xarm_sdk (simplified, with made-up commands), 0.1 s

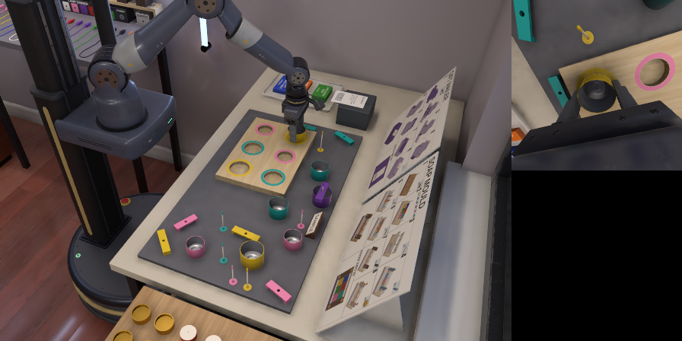R 575 215 51, 5 0 -100, 0 -100 0, 59. Base. Camera 915 -949 971, -29 69 -67, 92 38 0
arm.set_servo_cartesian([575.1, 215.2, 51.1, -179.8, -3.1, 0.1])
arm.set_gripper_position(459)
base.move(0.0, 0.0, 0.0)

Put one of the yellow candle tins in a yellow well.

arm.set_servo_cartesian([574.4, 214.3, 51.2, -179.8, -3.2, 0.0])
arm.set_gripper_position(559)
base.move(0.0, 0.1, 0.0)
